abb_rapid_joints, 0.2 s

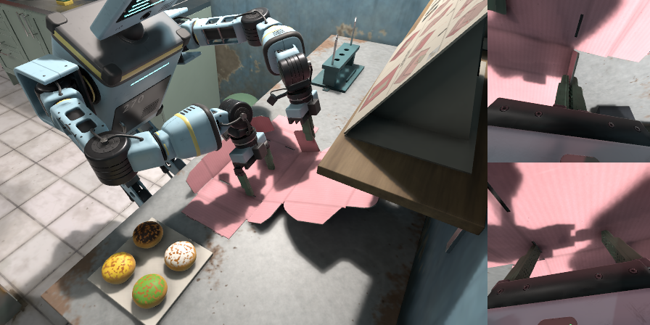R joints 119 21 -86 87 68 -84 67, 625 -77 17, 36 0 -93, 1 100 1, 110. L joints 136 13 -103 63 91 -76 49, 695 99 79, 32 3 -95, 1 100 3, 3. Torso joints 321. Camera 940 -627 657, -41 61 -67, 85 53 -3
T_ROB_R: MoveAbsJ [119.5,21.2,-85.9,87.0,67.8,-84.1,67.1], vmax, fine, tool0;
T_ROB_R: g_MoveTo 109.6;
T_ROB_L: MoveAbsJ [136.1,13.2,-103.5,62.7,91.1,-75.9,48.9], vmax, fine, tool0;
T_ROB_L: g_MoveTo 2.9;
Set_torso [320.5];

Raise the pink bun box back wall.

T_ROB_R: MoveAbsJ [118.0,20.6,-86.9,85.4,67.3,-83.2,67.3], vmax, fine, tool0;
T_ROB_R: g_MoveTo 110.0;
T_ROB_L: MoveAbsJ [137.3,15.8,-103.7,72.0,90.3,-77.9,58.3], vmax, fine, tool0;
T_ROB_L: g_MoveTo 3.1;
Set_torso [319.7];
